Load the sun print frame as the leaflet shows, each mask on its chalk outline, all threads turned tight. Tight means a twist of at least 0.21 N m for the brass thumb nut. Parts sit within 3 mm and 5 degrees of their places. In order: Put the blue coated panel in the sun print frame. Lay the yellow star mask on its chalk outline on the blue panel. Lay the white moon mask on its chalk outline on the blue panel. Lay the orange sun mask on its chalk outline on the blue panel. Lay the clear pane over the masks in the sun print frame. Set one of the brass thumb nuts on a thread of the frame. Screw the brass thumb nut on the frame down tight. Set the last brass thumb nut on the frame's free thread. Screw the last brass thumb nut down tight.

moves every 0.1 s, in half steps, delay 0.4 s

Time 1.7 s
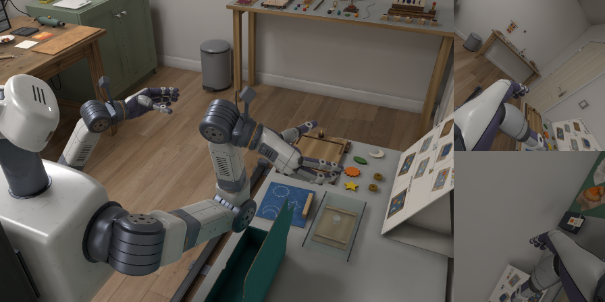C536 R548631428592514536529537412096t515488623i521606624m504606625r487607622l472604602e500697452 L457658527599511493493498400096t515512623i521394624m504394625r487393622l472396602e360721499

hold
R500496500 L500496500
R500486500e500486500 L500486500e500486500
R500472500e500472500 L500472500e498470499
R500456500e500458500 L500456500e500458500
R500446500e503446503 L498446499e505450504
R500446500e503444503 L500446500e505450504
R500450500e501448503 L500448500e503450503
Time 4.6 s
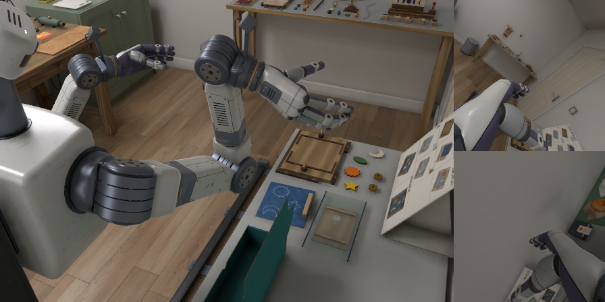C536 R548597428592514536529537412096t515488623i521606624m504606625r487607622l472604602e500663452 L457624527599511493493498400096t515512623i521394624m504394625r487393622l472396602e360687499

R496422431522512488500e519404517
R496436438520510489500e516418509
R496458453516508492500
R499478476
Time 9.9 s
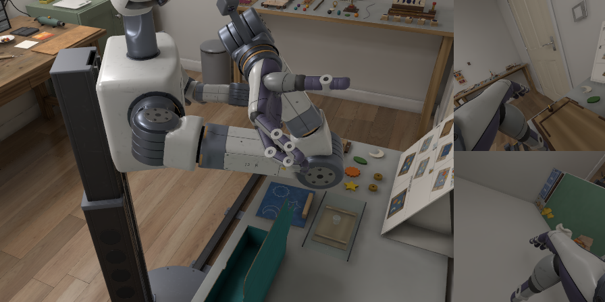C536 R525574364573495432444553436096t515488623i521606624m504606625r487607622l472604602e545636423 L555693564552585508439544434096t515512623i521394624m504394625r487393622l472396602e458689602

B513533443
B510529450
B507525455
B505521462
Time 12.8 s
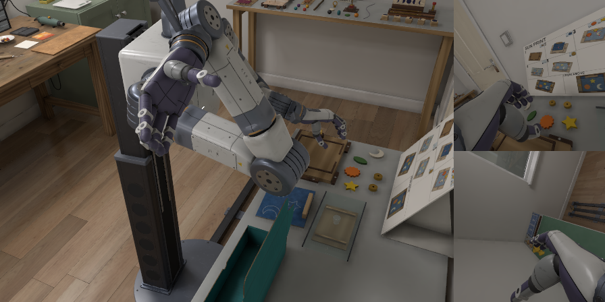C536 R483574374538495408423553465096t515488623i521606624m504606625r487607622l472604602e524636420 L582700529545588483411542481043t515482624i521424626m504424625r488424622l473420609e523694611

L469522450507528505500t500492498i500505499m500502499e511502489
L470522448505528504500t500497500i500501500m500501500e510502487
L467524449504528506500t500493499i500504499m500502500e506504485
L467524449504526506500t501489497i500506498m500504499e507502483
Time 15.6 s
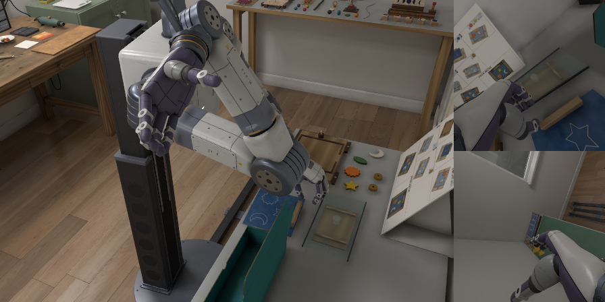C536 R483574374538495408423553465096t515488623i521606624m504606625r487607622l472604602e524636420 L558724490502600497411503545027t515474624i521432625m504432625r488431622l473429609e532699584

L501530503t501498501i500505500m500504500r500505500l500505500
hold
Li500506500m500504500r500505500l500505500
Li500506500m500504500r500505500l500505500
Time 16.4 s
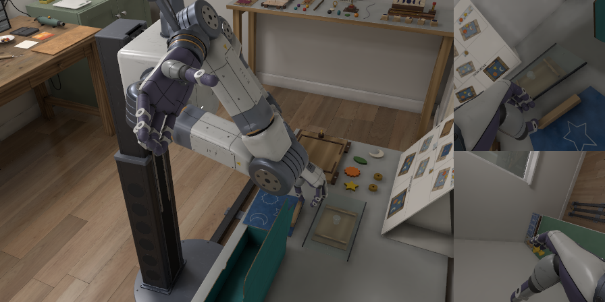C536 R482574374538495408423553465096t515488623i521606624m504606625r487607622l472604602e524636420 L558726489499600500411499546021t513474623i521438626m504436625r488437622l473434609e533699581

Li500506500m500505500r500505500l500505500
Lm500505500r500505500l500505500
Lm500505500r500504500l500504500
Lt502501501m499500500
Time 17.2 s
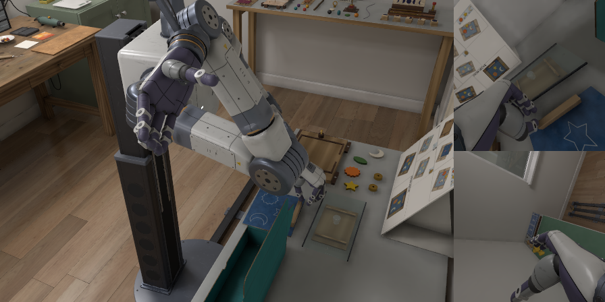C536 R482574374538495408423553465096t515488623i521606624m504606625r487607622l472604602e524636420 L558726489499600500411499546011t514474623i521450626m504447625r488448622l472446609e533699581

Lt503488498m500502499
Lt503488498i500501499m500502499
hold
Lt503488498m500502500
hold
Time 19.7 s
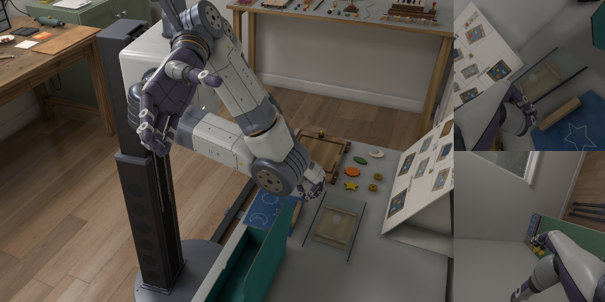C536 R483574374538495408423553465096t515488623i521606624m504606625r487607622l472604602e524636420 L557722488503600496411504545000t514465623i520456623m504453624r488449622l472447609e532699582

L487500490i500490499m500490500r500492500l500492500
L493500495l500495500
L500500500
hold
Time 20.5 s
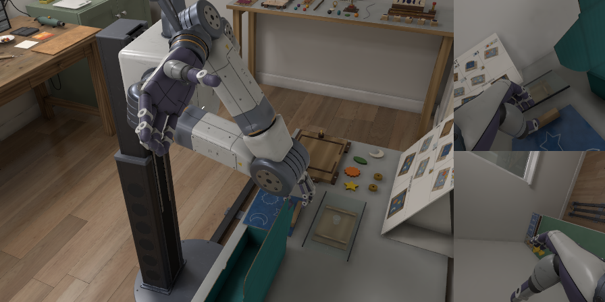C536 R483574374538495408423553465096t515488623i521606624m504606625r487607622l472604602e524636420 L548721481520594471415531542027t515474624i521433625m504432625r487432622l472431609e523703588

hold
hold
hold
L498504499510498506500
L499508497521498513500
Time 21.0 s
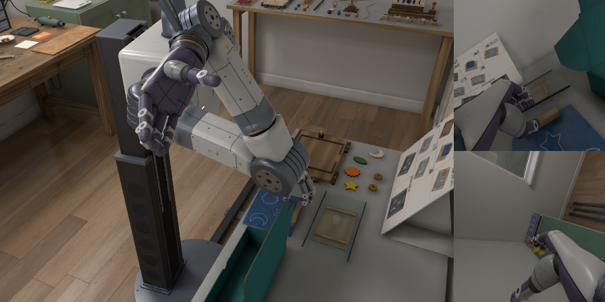C536 R483574374538495408423553465096t515488623i521606624m504606625r487607622l472604602e524636420 L548721482520594471415531542027t515474624i521432625m504432625r487432622l472430609e523703588

L500510494527500518500
L500510494528500520500
L502510494528500520500
L502512496526500520500e520492452
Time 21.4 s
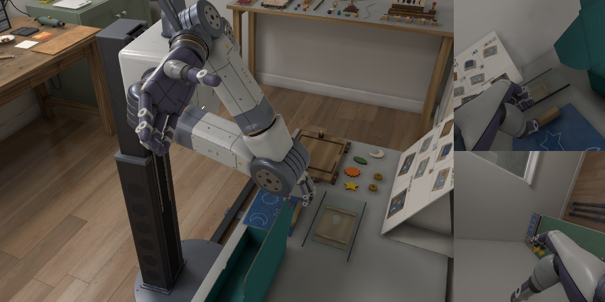C536 R483574374538495408423553465096t515488623i521606624m504606625r487607622l472604602e524636420 L548722482517595475414527543027t515474624i521432625m504432625r487432622l472430609e523703587

L502518496517500511500e514494471
L500524500508500506500
L499526502
L499524502
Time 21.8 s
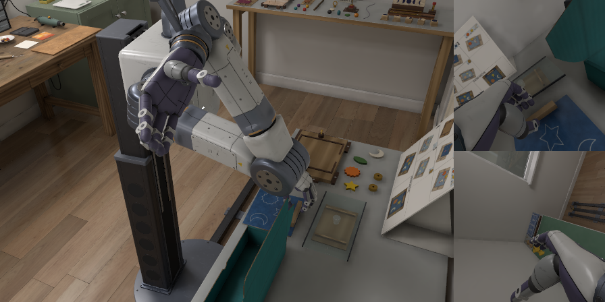C536 R483574374538495408423553465096t515488623i521606624m504606625r487607622l472604602e524636420 L548724481504600494412507546027t515474624i521432625m504432625r487432622l472430609e526703577

L500516500
hold
hold
Lt500494500i500505500m500504500r500506500l500505500
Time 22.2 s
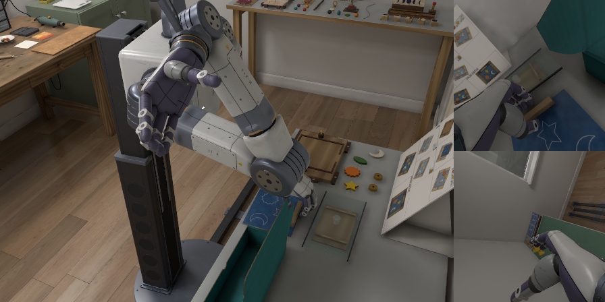C536 R483574374538495408423553465096t515488623i521606624m504606625r487607622l472604602e524636420 L548728481500600500412500547027t515474624i521432625m504432625r487432622l472430609e528702574

hold
Li500505500m500504500r500506500l500506500
Lt500496500i500505500m500504500r500506500l501506500
Lt500496500i500505500m500504500r500506500l501506500
Lt500496500i500505500m500504500r500506500l500506500
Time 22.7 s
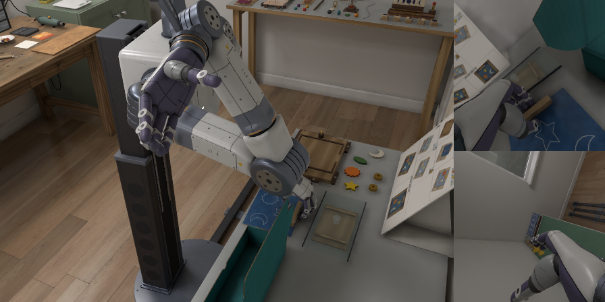C536 R483574374538495408423553465096t515488623i521606624m504606625r487607622l472604602e524636420 L548730481500600500412500547026t515474624i521433625m504432625r487433622l472431609e527703574

Lt500496500i500504500m500504500r500506499l500506500
Lt500501500i500501500m500504501r500506499l500506500
Lm500504500r500501499
Lm500505500
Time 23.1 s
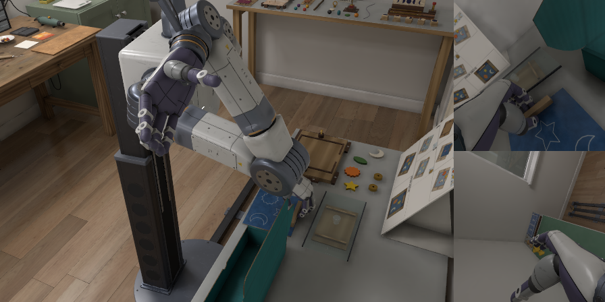C536 R483574374538495408423553465096t515488623i521606624m504606625r487607622l472604602e524636420 L548730481500600500412500547013t515467624i521440626m504438625r487441622l473439609e527703574

Lm500506499
Lt500495499i499503499m500501499
Lt500490498i499505499m500501499
Lt501485496i499507498r500501500
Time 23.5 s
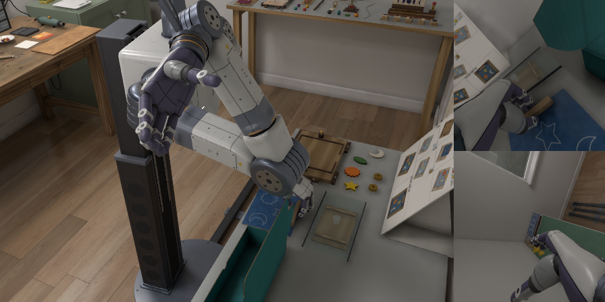C536 R483574374538495408423553465096t515488623i521606624m504606625r487607622l472604602e524636420 L548730481500600500412500547011t515468625i521441626m504443626r487445622l472446610e527703574

Lt501485495i500508497m500504498
Lt501485496i500509497m500505498l500501500
Lm500506498
Lr500502499
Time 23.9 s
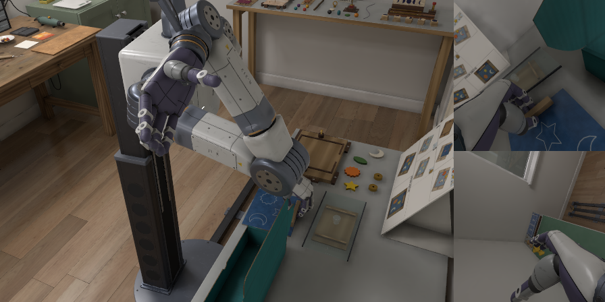C536 R483574374538495408423553465096t515488623i521606624m504606625r487607622l472604602e524636420 L548730481500600500412500547010t515468625i521442626m504444625r487445621l472447609e527703574

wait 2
L500488500
L500472500
L503452503
L507438509
L520430530501500503500t500485495r501500500
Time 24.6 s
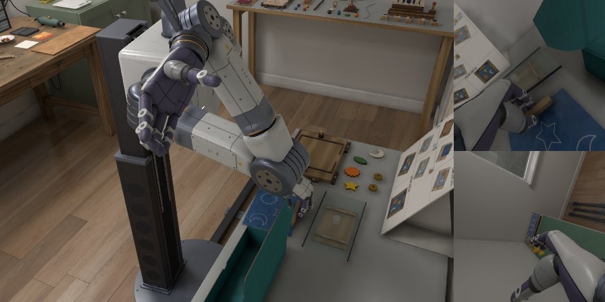C536 R483574374538495408423553465096t515488623i521606624m504606625r487607622l472604602e524636420 L548730481500600500412500547008t515466625i521443626m504444626r487445621l472448609e527703574

L534432553503502503500e536480528
L549452575503502503500e534476558
L556472589502502505500e527474581
L559488592502502505500
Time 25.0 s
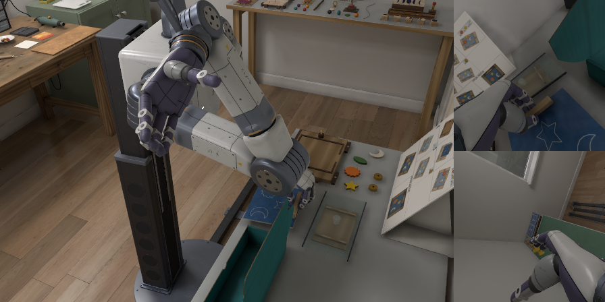C536 R483574374538495408423553465096t515488623i521606624m504606625r487607622l472604602e524636420 L549720483500600500412500547008t515467625i521443626m504444626r487446621l472448609e529702573

L558496594502504505500
L558500594504504506500
L559500592
L559500592502502505500
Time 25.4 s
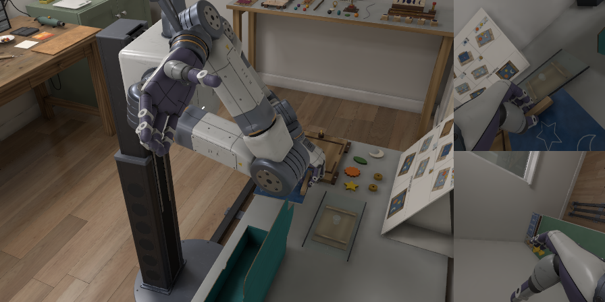C536 R483574374538495408423553465096t515488623i521606624m504606625r487607622l472604602e524636420 L558711498497600501412497548008t515467625i521443626m504444626r488445621l472448609e535698583

L559500592502502505500
L559500592502504505500
L561500593503504503500
L559504592503502503500
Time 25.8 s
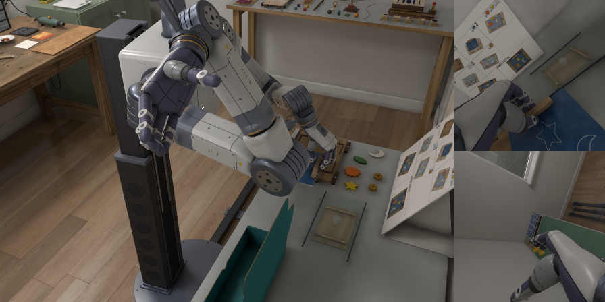C536 R483574374538495408423553465096t515488623i521606624m504606625r487607622l472604602e524636420 L570711516494600503413494550008t515467625i521443626m504444626r488445621l472448609e536691602

L556514589502502505500e488448564
L545532573
L534546553r499499500
L516550528502500501500
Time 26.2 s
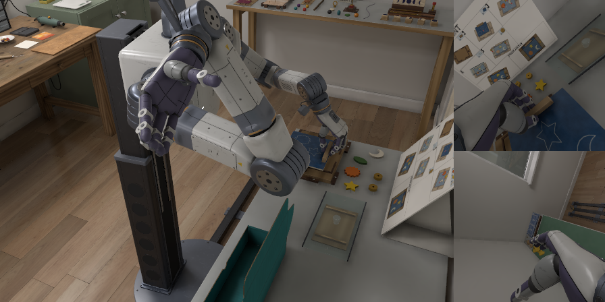C536 R483574374538495408423553465096t515488623i521606624m504606625r487607622l472604602e524636420 L582711535491599505415490552008t515467625i521443626m504444626r488445621l472448609e534682618

L508544512r500501500
L500526500
hold
L500500500
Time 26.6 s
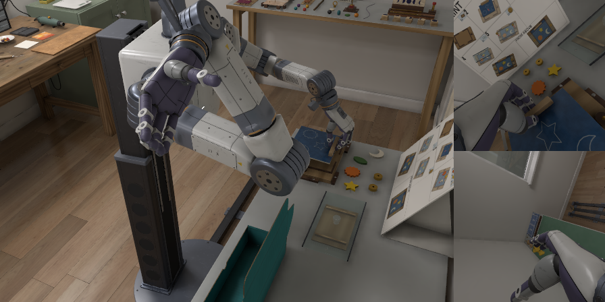C536 R483574374538495408423553465096t515488623i521606624m504606625r487607622l472604602e524636420 L590718548489599505416488552008t515467625i521443626m504444626r488445621l472448609e531674628

hold
hold
L503504499498500499500
L503508499
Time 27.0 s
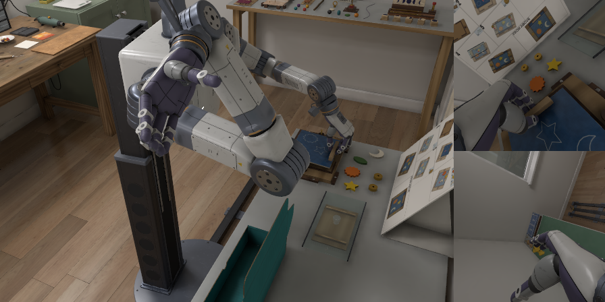C536 R483574374538495408423553465096t515488623i521606624m504606625r487607622l472604602e524636420 L590722549489599506416487552008t515467625i521443626m504444626r488445621l472448609e530676628

L503512499
L500512500
L500512500
L500510500
L503506499
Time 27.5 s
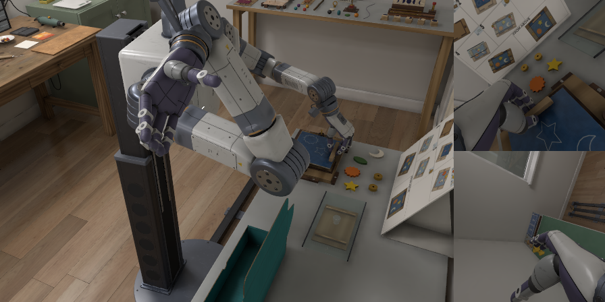C536 R483574374538495408423553465096t515488623i521606624m504606625r487607622l472604602e524636420 L591723549489599505416488552008t515467625i521443626m504444626r488445621l472448609e529676628

L505502498
L506500496
L506500496501500498500
L503500499500500496500
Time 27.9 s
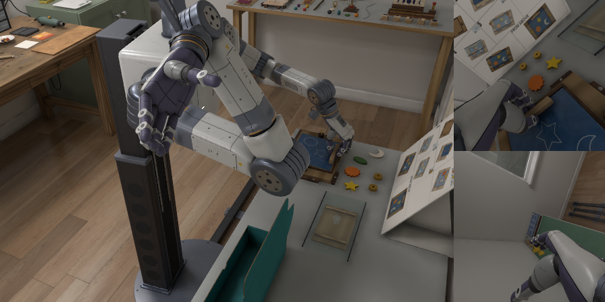C536 R483574374538495408423553465096t515488623i521606624m504606625r487607622l472604602e524636420 L591726549489599505416488552008t515467625i521443626m504444626r488445621l472448609e529677628

L498500499497500492500
L497500503495500491500
L495500502495502491500
hold
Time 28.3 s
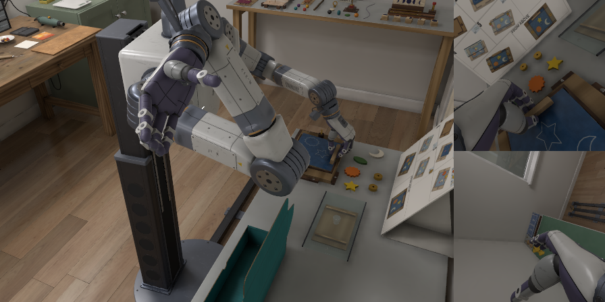C536 R483574374538495408423553465096t515488623i521606624m504606625r487607622l472604602e524636420 L592726548490599505415489552008t515467625i521443626m504445626r488446621l472448609e530677627

L497500501
hold
Lt500488496i499506498m501503498
Lt500496499i500502499m500501499
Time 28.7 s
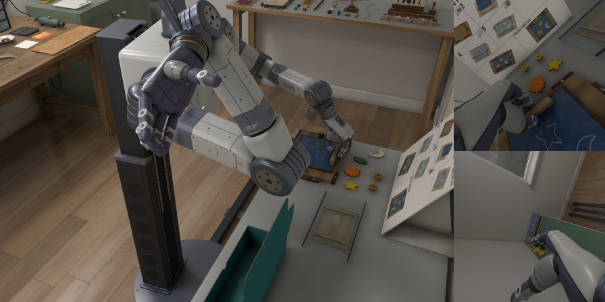C536 R483574374538495408423553465096t515488623i521606624m504606625r487607622l472604602e524636420 L592726548496600502415495553008t515467625i521443626m504445626r488446621l472448609e527677629

Lt500501500i500499500m500499500r500499500l500499500
Lt500503500i500497500m500497500r500496500l500496500
Lt500505500i500495500m500495500r500494500l500494500
Lt500509499i500489499m500488499r500488500l500484500
Lt500505500i500492500m500491500
Lt500502500i500495500
Lt500499500
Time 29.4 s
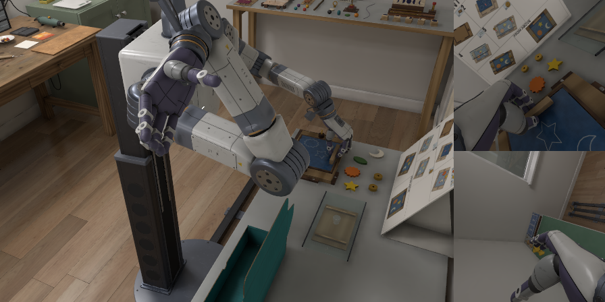C536 R483574374538495408423553465096t515488623i521606624m504606625r487607622l472604602e524636420 L591726549496600502415495553012t515469625i521442626m504443626r488444621l472447609e527677630

Lt500498500
hold
hold
hold
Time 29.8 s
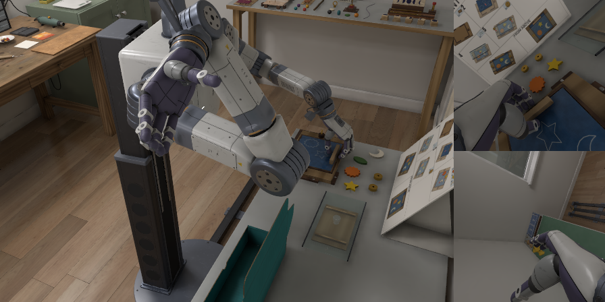C536 R483574374538495408423553465096t515488623i521606624m504606625r487607622l472604602e524636420 L591726549496600502415495553028t515476625i521432626m504433625r488433621l472431609e527677630

hold
hold
L498500499
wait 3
L500486500
L500470500
L500454494497504497500
L501452481497512492500
L505466463492530482500
L506488444487550473500
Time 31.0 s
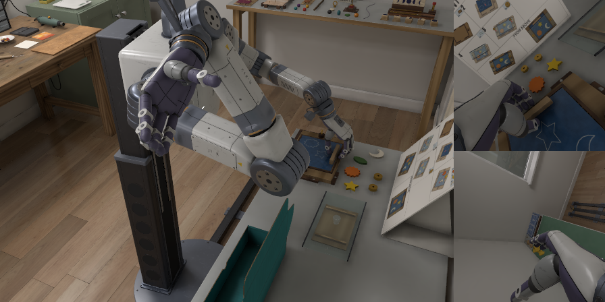C536 R483574374538495408423553465096t515488623i521606624m504606625r487607622l472604602e524636420 L591725548496600502415495553026t515474625i521432626m504433625r488433621l472431609e527676630

L505506435488562467500
L505512435491566464500
L505514435497566462500
L507514436500566463500
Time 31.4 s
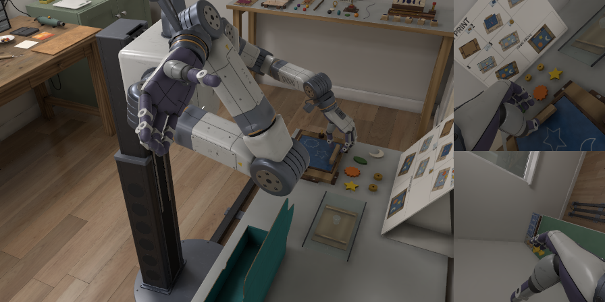C536 R483574374538495408423553465096t515488623i521606624m504606625r487607622l472604602e524636420 L592717545502600500421501561026t515474625i521432626m504433625r488433621l472431609e528674630

L510514430506566470500
L510514428513564479500
L510512435512546488500
L508508449509526495500
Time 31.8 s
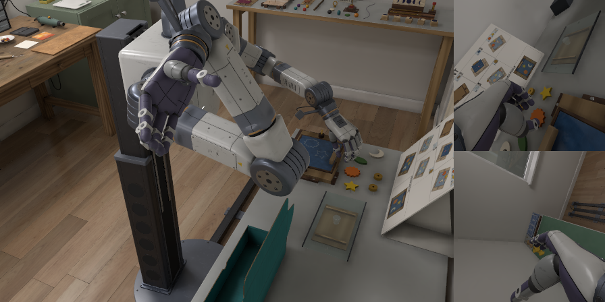C536 R483574374538495408423553465096t515488623i521606624m504606625r487607622l472604602e524636420 L594718532523597489457520588026t515474625i521432626m504433625r488433621l472431609e531674629

L503506471503512497500
L500502489
L500500500500500500500
hold
